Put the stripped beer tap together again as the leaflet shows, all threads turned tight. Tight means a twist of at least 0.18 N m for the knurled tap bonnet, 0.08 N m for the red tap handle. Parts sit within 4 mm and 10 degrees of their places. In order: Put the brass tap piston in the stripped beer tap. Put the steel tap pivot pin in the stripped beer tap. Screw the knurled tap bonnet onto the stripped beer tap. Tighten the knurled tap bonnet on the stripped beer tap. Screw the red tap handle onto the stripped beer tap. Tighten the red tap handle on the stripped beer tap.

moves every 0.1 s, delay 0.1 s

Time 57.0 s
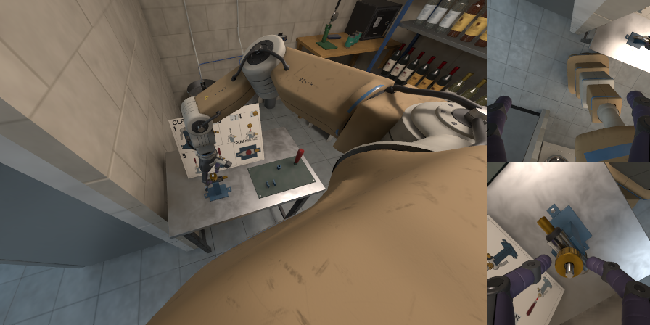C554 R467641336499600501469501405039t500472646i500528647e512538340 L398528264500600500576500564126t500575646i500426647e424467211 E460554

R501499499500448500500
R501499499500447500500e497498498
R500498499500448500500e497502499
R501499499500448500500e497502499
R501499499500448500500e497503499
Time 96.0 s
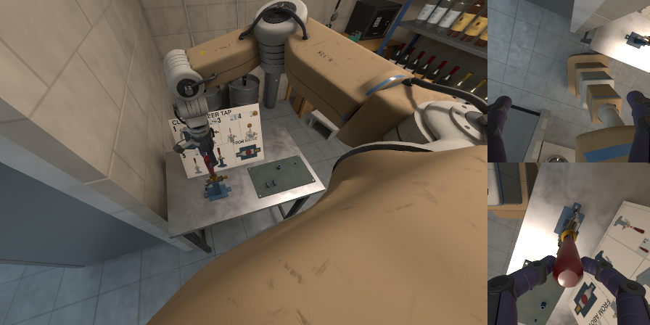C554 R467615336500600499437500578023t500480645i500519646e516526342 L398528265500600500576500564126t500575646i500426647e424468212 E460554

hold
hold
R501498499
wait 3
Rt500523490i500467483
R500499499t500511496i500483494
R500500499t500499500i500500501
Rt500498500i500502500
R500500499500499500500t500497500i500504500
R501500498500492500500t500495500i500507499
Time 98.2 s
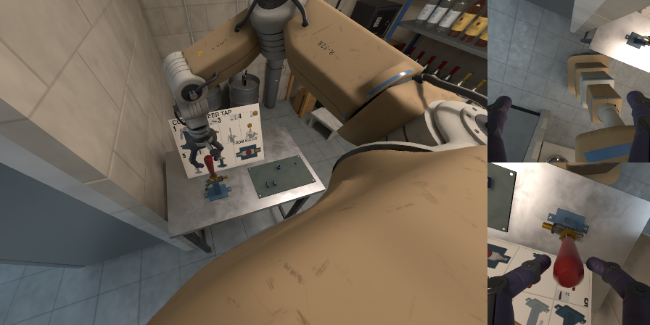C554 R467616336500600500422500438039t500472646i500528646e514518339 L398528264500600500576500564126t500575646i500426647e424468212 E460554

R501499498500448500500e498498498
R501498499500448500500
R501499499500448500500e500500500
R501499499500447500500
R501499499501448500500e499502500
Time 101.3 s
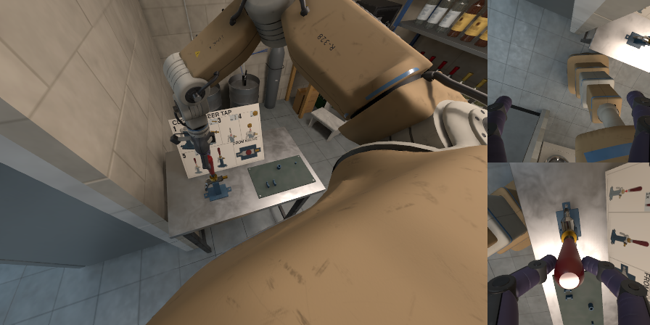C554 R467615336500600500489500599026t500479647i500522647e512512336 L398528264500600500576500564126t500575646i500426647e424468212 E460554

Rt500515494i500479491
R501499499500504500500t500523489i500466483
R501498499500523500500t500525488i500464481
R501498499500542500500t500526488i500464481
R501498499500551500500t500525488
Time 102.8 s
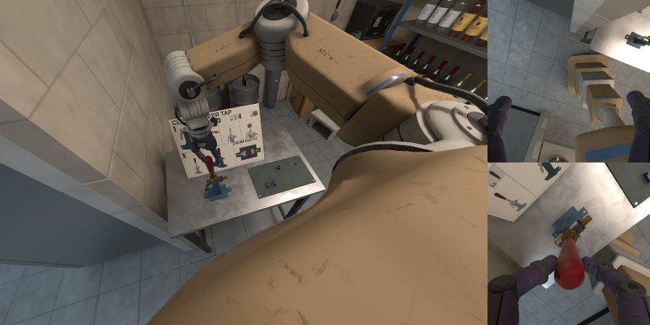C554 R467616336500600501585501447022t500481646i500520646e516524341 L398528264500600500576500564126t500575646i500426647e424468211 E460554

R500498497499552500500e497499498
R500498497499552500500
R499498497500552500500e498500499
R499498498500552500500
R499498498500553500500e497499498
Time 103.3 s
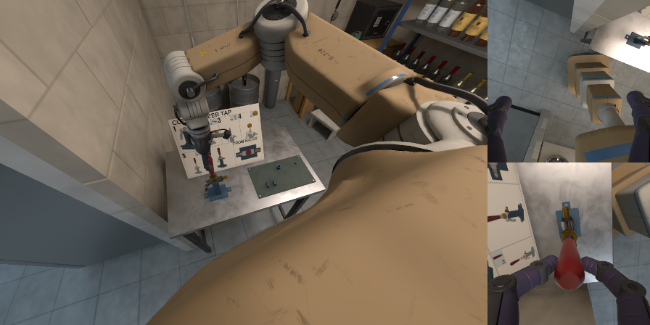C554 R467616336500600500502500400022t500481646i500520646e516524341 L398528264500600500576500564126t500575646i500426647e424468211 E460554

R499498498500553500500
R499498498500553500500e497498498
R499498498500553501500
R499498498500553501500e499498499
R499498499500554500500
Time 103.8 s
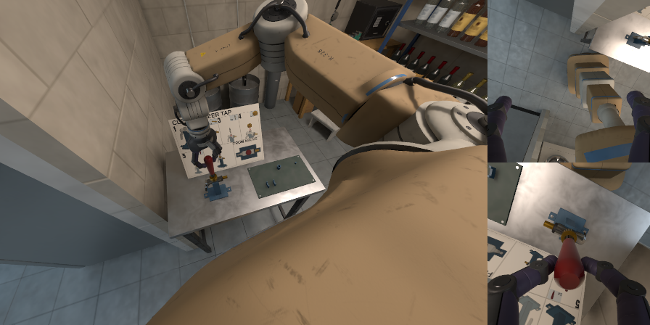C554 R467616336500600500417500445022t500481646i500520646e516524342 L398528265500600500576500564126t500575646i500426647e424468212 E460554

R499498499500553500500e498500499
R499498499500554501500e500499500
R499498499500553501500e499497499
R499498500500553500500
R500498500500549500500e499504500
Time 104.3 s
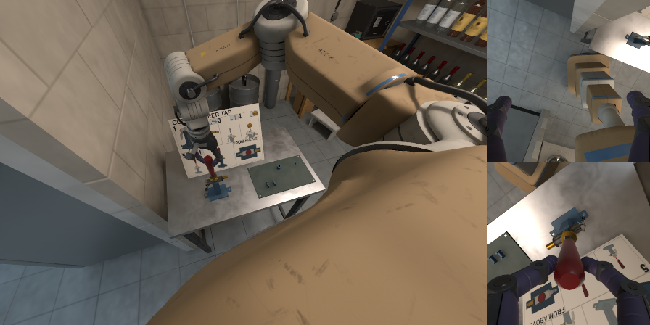C554 R467616336500600500408500540022t500481646i500520646e516524342 L398528265500600500576500564126t500575646i500426647e424468212 E460554

R500498500500531500500
hold
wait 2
Rt500513495i500481493
R501498499500500501500t500499500i500499500
Rt500498500i500502500
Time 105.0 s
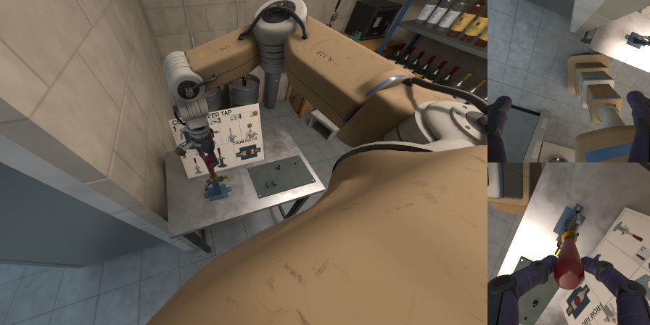C554 R467616336500600500430500571022t500481646i500520646e516525342 L398528265500600500576500564126t500575646i500426647e424468212 E460554

R501499499500498500500t500497500i500504500
R501499499501492500500t500494500i500507500
R501498499501483500500t500493500
R501498499500467500500t500495500i500504500
R501499499500454500500t500498500
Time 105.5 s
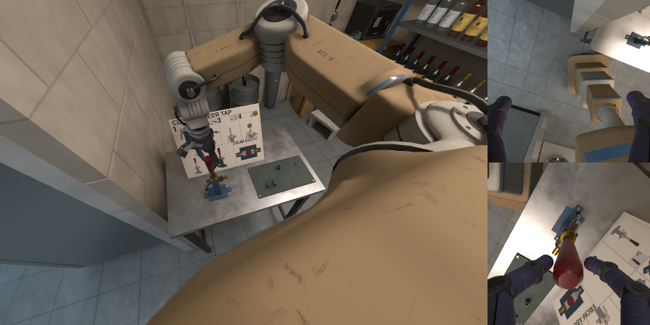C554 R467616336499600500421499562037t500473646i500526647e516525342 L398528264500600500576500564126t500575646i500426647e424468212 E460554

R501499499500449500500e496490496
R501498499501449500500
R501498498501447500500
R501498498500448500500
R501498499500448500500e494490494
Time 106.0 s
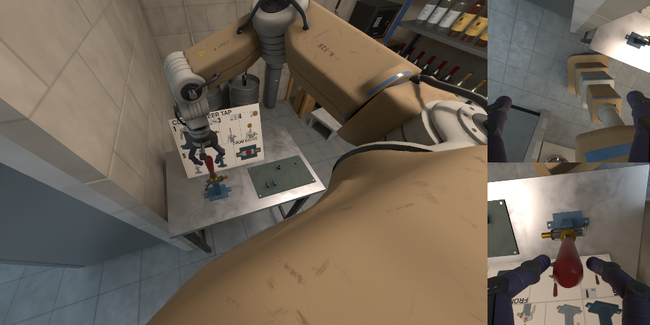C554 R467616336499600500403500474040t500471646i500528647e515520340 L398528264500600500576500564126t500575646i500426647e424468212 E460554

R500499499500447500500
R501498499501447500500
R501498499501447500500e498498498
R501499499500449500500
R502499499500448500500e498501499
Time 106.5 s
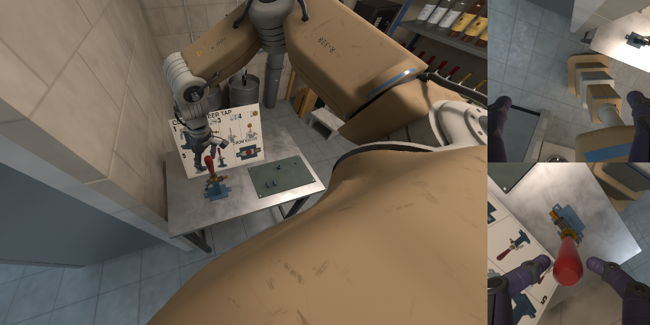C554 R467615336500600500468500405040t500471646i500528647e514515338 L398528264500600500576500564126t500575646i500426647e424468212 E460554

R501498499500448500500e500503501
R501499499500448500500
R501499499501448500500e498501499
R501498499501448500500
R501499499500448500500e499502500
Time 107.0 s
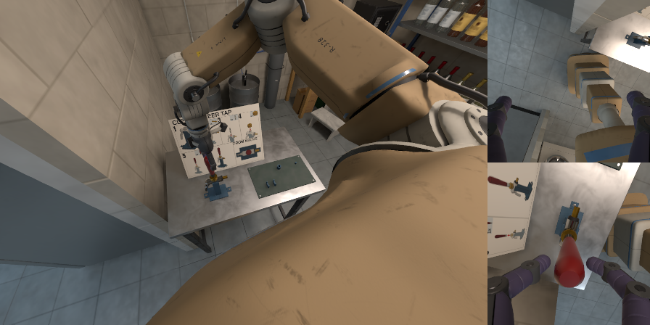C554 R467616336500600500561500421040t500471646i500528647e514515338 L398528264500600500576500564126t500575646i500426647e424468212 E460554

R501498499500448501500
R501498499500448501500e500503501
R501499498501449500500e499505501
R501499499501448500500
R501498499500447500500e498500499
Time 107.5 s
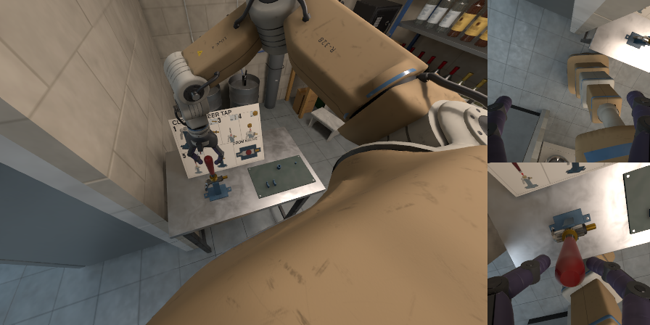C554 R467616336499600500600501507040t500471646i500528647e514516338 L398528264500600500576500564126t500575646i500426647e424468212 E460554

R501498499500448500500
R501499499500448500500e499502500
R501499498500448500500
R501499499500448500500
R501498499501448501500
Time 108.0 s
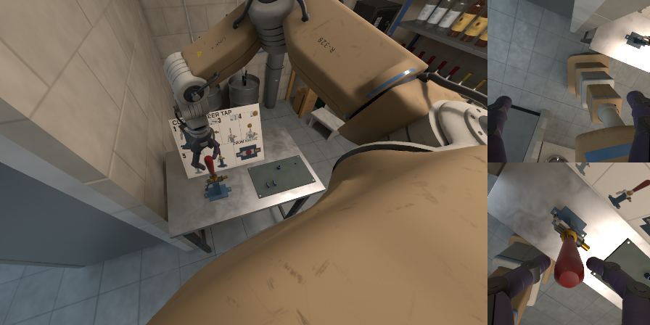C554 R467616336500600500549500587040t500471646i500528647e513515338 L398528264500600500576500564126t500575646i500426647e424468212 E460554

R500498499500452501500
R501498499500470500500
R501498499
R501499499
hold
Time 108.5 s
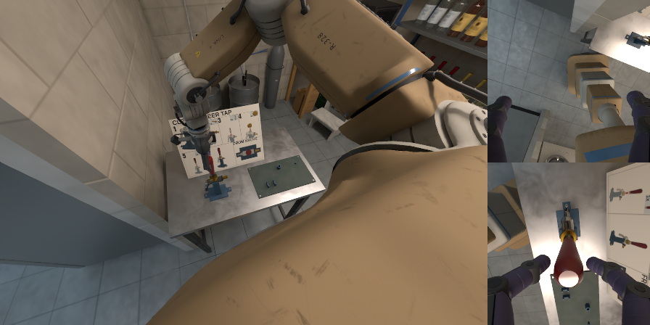C554 R467615336500600500485500599040t500471646i500528647e512511336 L398528264500600500576500564126t500575646i500426647e424468212 E460554

Rt500505500i500495500
hold
Rt500505500i500495500
Rt500505500i500495500
R501499499500501500500t500505500i500495500
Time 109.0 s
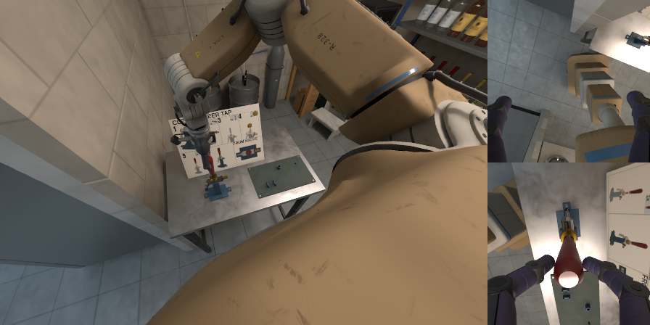C554 R467616336500600500486500599030t500477646i500523646e512511336 L398528264500600500576500564126t500575646i500426647e424468212 E460554

Rt500505500i500495500
R501498499500501500500t500505498i500492497
Rt500514494i500478491
R501499499500504500500t500523489i500466483
R501499499500523500500t500525488i500464481
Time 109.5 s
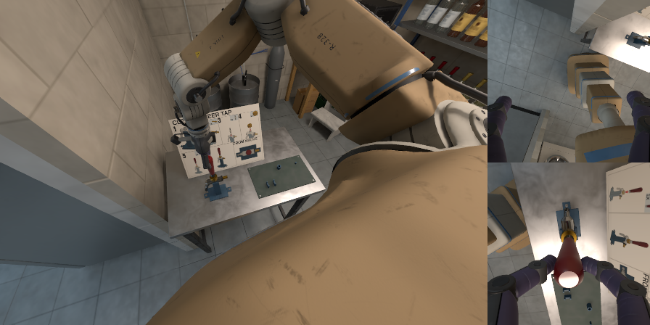C554 R467616336500600500488500599023t500480646i500520646e512511336 L398528264500600500576500564126t500575646i500426647e424468212 E460554

R501498499500543500500t500525488i500464481
R501498499500551500500
R501498499500553500500
R501498499500553500500
R501498499500553500500
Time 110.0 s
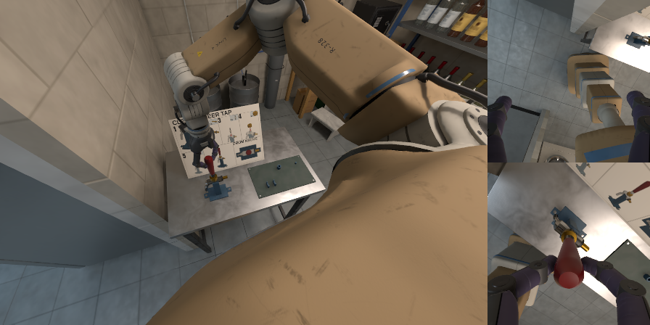C554 R467616336500600500565500576022t500480645i500519646e514516338 L398528264500600500576500564126t500575646i500426647e424468212 E460554

R501498499500553500500
R501498499500553500500
R501498498500552500500
R501498498500552500500
R500498499500554500500
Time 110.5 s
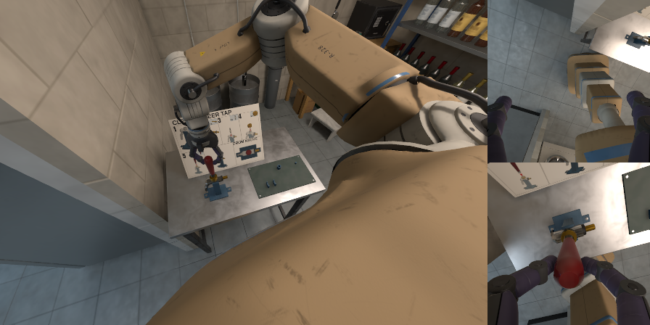C554 R467616336500600500599500487022t500481645i500519646e516522341 L398528264500600500576500564126t500575646i500426647e424468212 E460554

R500498498500553500500e498502499
R501498498500553500500
R500498498500554500500e498500499
R500498499500554500500e498500499
R500498499500554500500e498500499
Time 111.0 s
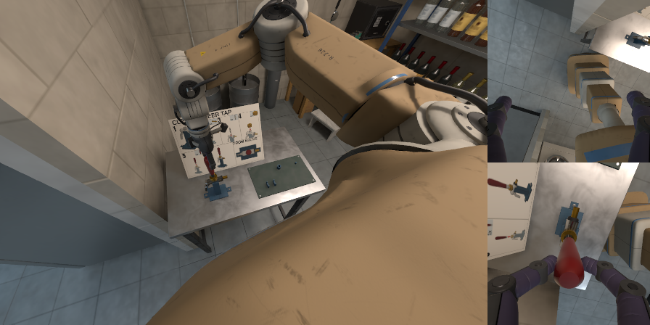C554 R467616336500600500543500410022t500481645i500520646e516524341 L398528264500600500576500564126t500575646i500426647e424468212 E460554

R500498498500554500500e498501499
R500498499500554500500e497499498
R500498499500554500500e498501499
R500498499500553500500e498501499
R500498499500552500500e500499500
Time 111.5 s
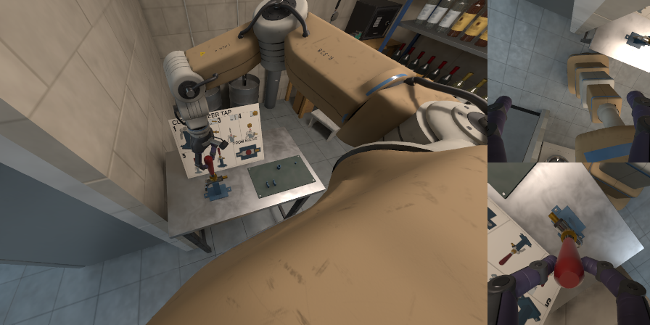C554 R467616336500600500446500416022t500481645i500520646e516524342 L398528265500600500576500564126t500575646i500426647e424468212 E460554

R500498499500553500500
R500498499500553500500e500499500
R500498499500552500500
R500498499500553500500e497499498
R500498499500554500500
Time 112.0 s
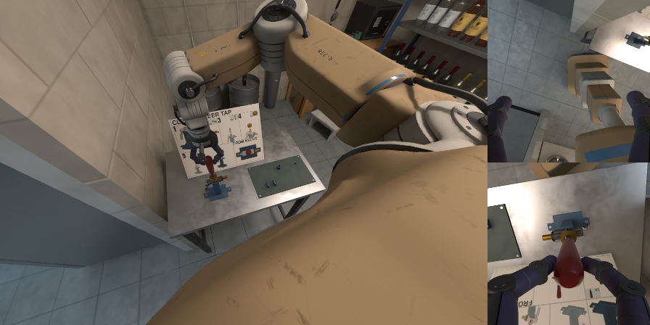C554 R467616336500600500400500500022t500480645i500519646e516524342 L398528265500600500576500564126t500575646i500426647e424468212 E460554

R500498499500553500500e498501499
R501498500500550500500e500499500
R501498499501531500500
R501498499501510500500
hold
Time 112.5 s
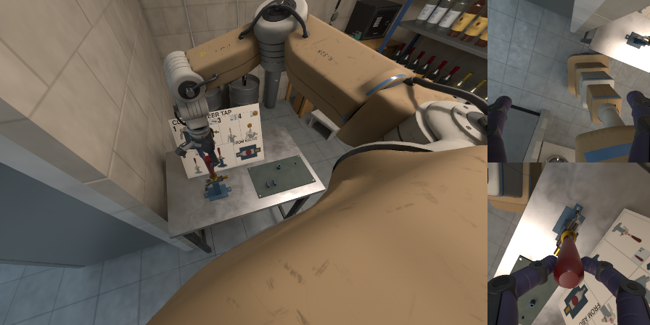C554 R467616336500600500429499570022t500481645i500519646e516525342 L398528265500600500576500564126t500575646i500426647e424468212 E460554

hold
R501498499500500500500t500513495i500480492
Rt500499500i500499500
Rt500498500i500502500
R501498499500499500500t500497500i500504500
R501499499500492500500t500494500i500507500
R501499499500483500500t500493500
R501499499500468500500t500496500
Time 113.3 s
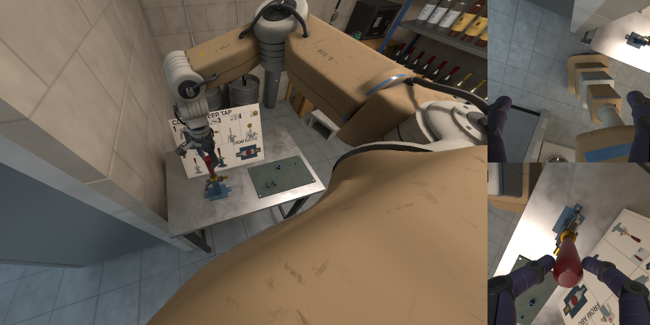C554 R467616336500600500426499567032t500475646i500524646e516524342 L398528264500600500576500564126t500575646i500426647e424468212 E460554

R501498499500455500500
R501498498500448500500e496490496
R501499498500448500500
R501499499500448500500
R501499499500449500500e496490495
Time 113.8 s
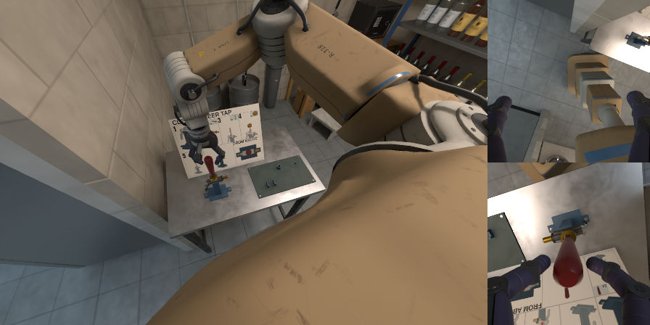C554 R467616336500600500400500492040t500471646i500528647e515520340 L398528264500600500576500564126t500575646i500426647e424468212 E460554

R501498499500448501500
R501498499500447500500
R501498499500448500500
R501498499500448500500e498500499
R501499499501447501500
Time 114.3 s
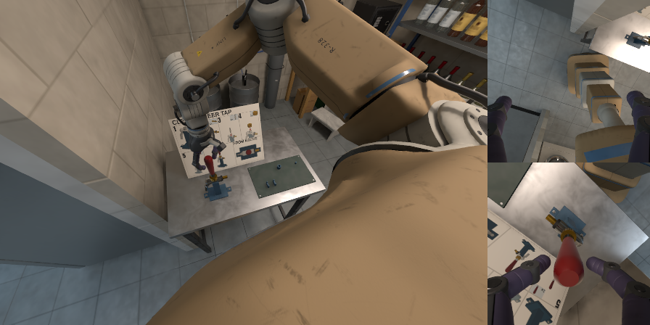C554 R467615336500600500450500413040t500471646i500528647e514515338 L398527264500600500576500564126t500575646i500426647e424468212 E460554

R501499499501448501500e498501499
R501499498500448500500e498501499
R501499498500448500500e498504500
R501499499501447500500
R501499499501447500500e498501499
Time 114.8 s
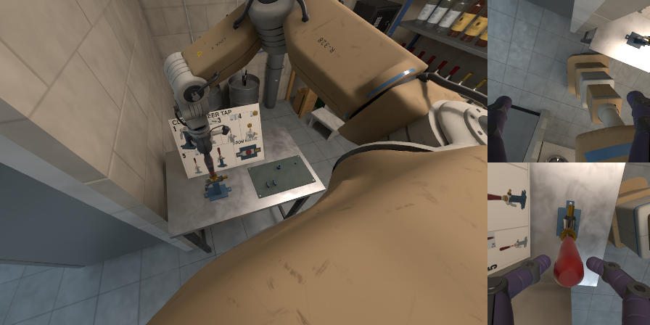C554 R467616336500600500545500411040t500471646i500528647e514516338 L398528264500600500576500564126t500575646i500426647e424468212 E460554

R501498499500447500500
R501498499500448500500e500503501
R500498499500447500500
R501499499500448500500e499502500
R501499499500449501500
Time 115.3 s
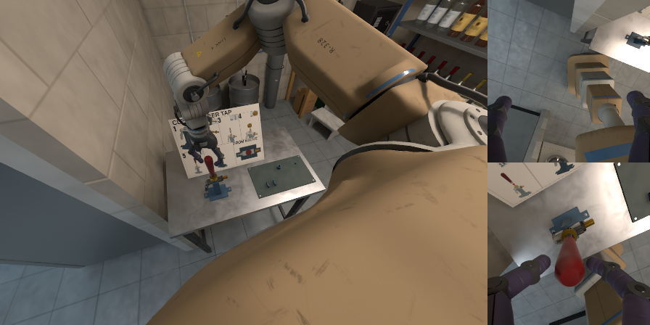C554 R467616336500600500599500489040t500471646i500528647e513515338 L398528264500600500576500564126t500575646i500426647e424468212 E460554

R501499499500448501500e500503501
R501498499501448500500
R501499499501449500500e498501499
R501499498500447500500e500504501
R501499498500448500500
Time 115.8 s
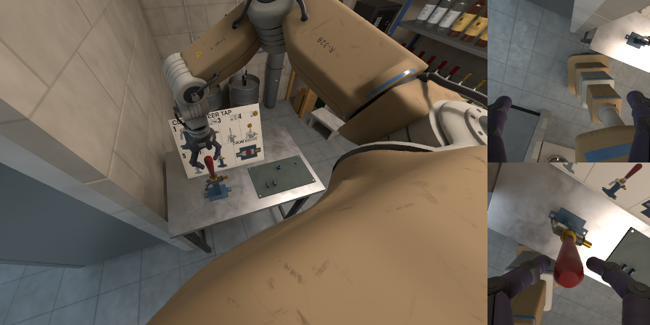C554 R467616336500600500565500576040t500471646i500528647e513515338 L398528264500600500576500564126t500575646i500426647e424468212 E460554

R501498499500447500500
R501498499500451500500
R501498499500470500500
hold
hold
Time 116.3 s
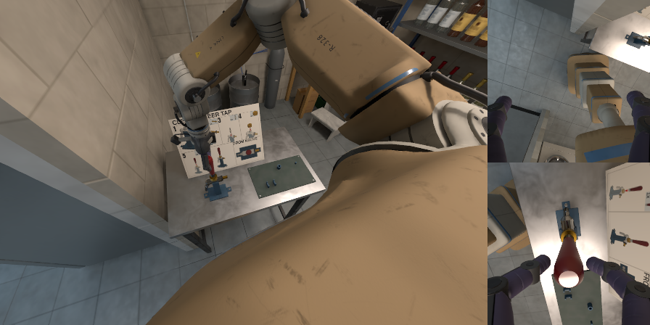C554 R467616336500600500485500599040t500471646i500528647e512513336 L398528264500600500576500564126t500575646i500426647e424468212 E460554

hold
Rt500504500i500495500
hold
R501499499t500504500i500495500
R501499499500501501500t500504500i500495500
Rt500504500i500495500
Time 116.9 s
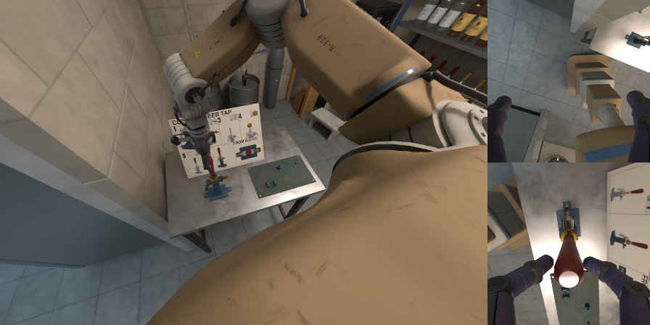C554 R467616336500600500485500599031t500475646i500523647e512513336 L398528264500600500576500564126t500575646i500426647e424468212 E460554

R501499499500501500500t500504500i500495500
Rt500503499i500493498
R501499499500504500500t500513496i500480492
R501499499500523500500t500522490i500467483
R501498499500543500500t500524489i500465481
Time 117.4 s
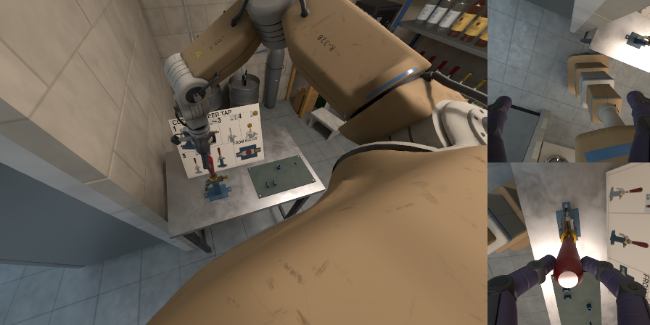C554 R467616336500600500488500599025t500478646i500520646e513513337 L398528264500600500576500564126t500575646i500426647e424468212 E460554

R501498499500552500500t500525489i500464481
R501498499500553500500
R501498498500554500500
R501498498500554500500
R501498498500554500500
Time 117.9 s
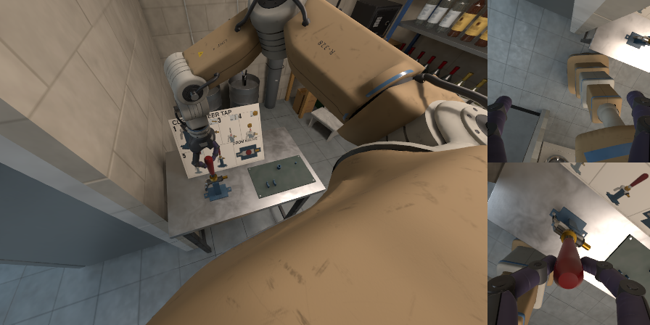C554 R467616336500600500571500570022t500480645i500519646e515518339 L398528264500600500576500564126t500575646i500426647e424468212 E460554

R500498498500553500500
R500498498499553500500
R500498498499553500500
R500498498500553500500e498501499
R500498498500554500500
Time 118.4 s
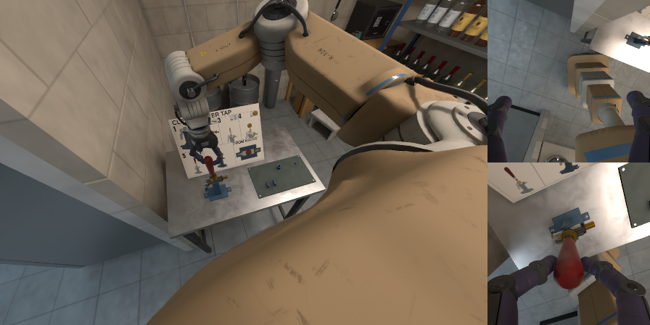C554 R467616336500600499597500477022t500480645i500519646e516524342 L398528264500600500576500564126t500575646i500426647e424468212 E460554

R500498498500554500500e498500499
R500498499500553500500
R500498499500552500500e497500498
R500498499500554500500
R500498499500554500500e497498498
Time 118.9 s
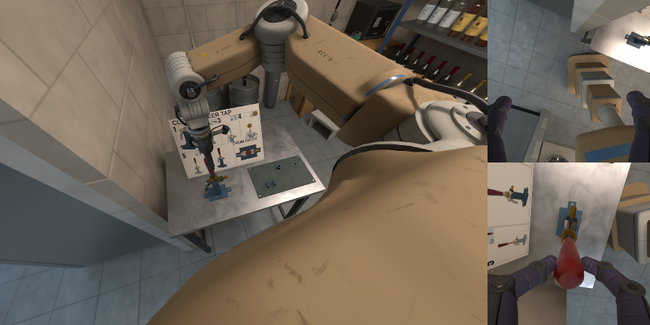C554 R467616336500600500533500405022t500480645i500519646e516524342 L398528264500600500576500564126t500575646i500426647e424468212 E460554

R500498499500555500500
R500498499500554500500e497499498
R500498499500554500500
R500498499500553500500e497498498
R500498500500554500500
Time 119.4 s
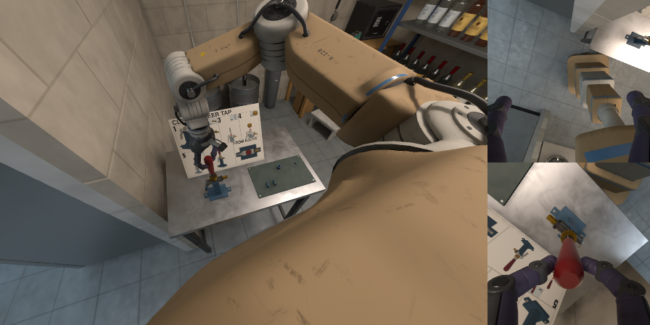C554 R467616336500600500437500422022t500480645i500519646e516525342 L398527265500600500577500564126t500575646i500426647e424468212 E460554

R500498500500553500500e498500499
R500498500500553500500e498501499
R500498500500554500500e500499500
R501498500500554500500e500500500
R501498500500553500500
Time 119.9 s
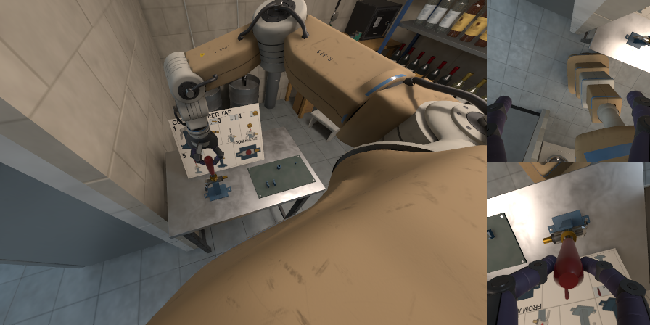C554 R467616336500600500401500512022t500480645i500519646e516524342 L398528265500600500576500564126t500575646i500426647e424468212 E460554

R501498500500551500500
R501498499500532500500
hold
hold
hold
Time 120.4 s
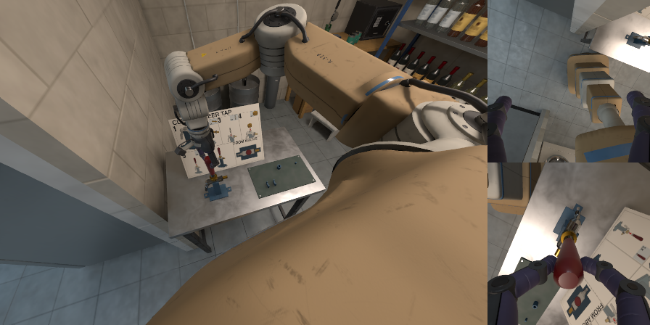C554 R467616336500600500430500572022t500480645i500519646e517527342 L398528264500600500576500564126t500575646i500426647e424468212 E460554

R501498499501500500500t500513495i500480492
Rt500499500i500499500
R501498499500500500500t500498500i500502500
R502498499500499500500t500497500i500504500
R502499499500492500500t500494500i500507500
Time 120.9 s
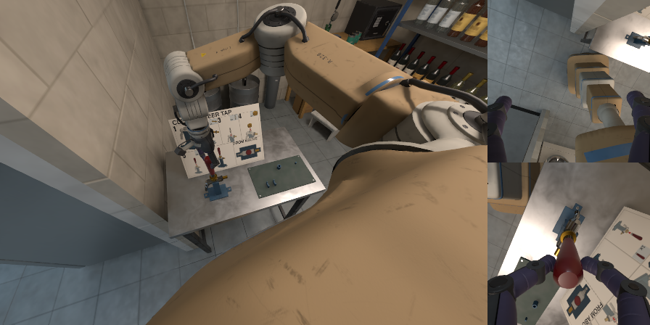C554 R467616336500600500430500572027t500477646i500521647e516527342 L398528264500600500576500564126t500575646i500426647e424468212 E460554

R501499499500483500500t500493500i500507500e496494497
R501499499500467500500t500497500i500504500
R501498499500453500500
R501498498500448500500
R500499499500447500500
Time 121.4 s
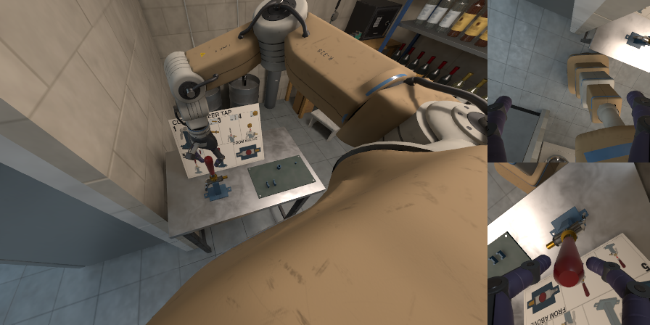C554 R467616336500600500403500523039t500472646i500528647e516524342 L398528264500600500576500564126t500575646i500426647e424468212 E460554

R501499499500446500500e495489495
R501498499500446500500
R501498499500446500500
R501498498500446501500
R501498498500446500500e495489494
